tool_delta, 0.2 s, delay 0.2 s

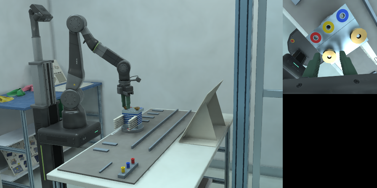R -107 435 1727, 0 100 0, 53 0 -85, 40. Base. Camera 585, -1 21 98, 100 4 0

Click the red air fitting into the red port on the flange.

R470558472500500500488 B500500500
